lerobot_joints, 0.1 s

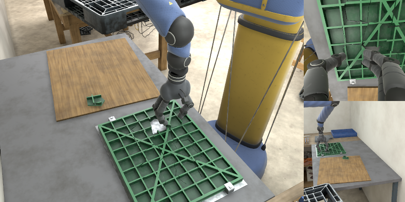R joints 93 16 -125 109 -58 -9 -151, 625 -13 44, 2 -2 -100, 88 -48 3, 47, tips 0 -35 176, 15 34 178, -15 35 178. Torso joints 880. Base. Camera 1216 430 754, -55 -52 -65, -68 73 0
{"j1.pos": 93.1, "j2.pos": 15.6, "j3.pos": -125.2, "j4.pos": 108.6, "j5.pos": -57.8, "j6.pos": -8.7, "j7.pos": -151.4, "grip.pos": 31, "thumb_x.pos": 0.0, "thumb_y.pos": -34.9, "thumb_z.pos": 176.1, "index_x.pos": 15.2, "index_y.pos": 33.7, "index_z.pos": 178.0, "middle_x.pos": -15.2, "middle_y.pos": 34.7, "middle_z.pos": 178.0, "t1.pos": 879.7, "forward.pos": 0.0, "left.pos": 0.0, "turn_left.pos": 0.0}

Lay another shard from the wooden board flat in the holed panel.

{"j1.pos": 93.0, "j2.pos": 15.6, "j3.pos": -125.3, "j4.pos": 108.8, "j5.pos": -57.6, "j6.pos": -9.6, "j7.pos": -151.2, "grip.pos": 21, "thumb_x.pos": 0.0, "thumb_y.pos": -25.4, "thumb_z.pos": 173.9, "index_x.pos": 15.2, "index_y.pos": 26.3, "index_z.pos": 176.5, "middle_x.pos": -15.2, "middle_y.pos": 27.0, "middle_z.pos": 176.9, "t1.pos": 879.7, "forward.pos": 0.0, "left.pos": 0.0, "turn_left.pos": 0.0}
